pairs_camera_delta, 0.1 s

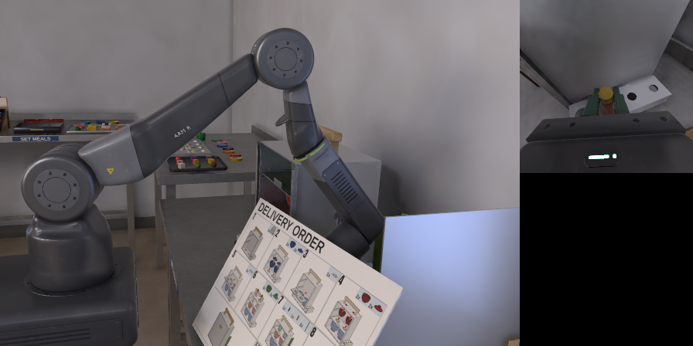R 165 207 1109, 2 27 96, 100 4 -3, 23. Base. Camera 1306, 3 -97 -24

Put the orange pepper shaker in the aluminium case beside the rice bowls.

position x=-1 y=+5 z=+1 rotation rx=-0.1 ry=+0.0 rz=+0.0 grip=-23 | base forward=+0 left=+0 turn_left=+0.0
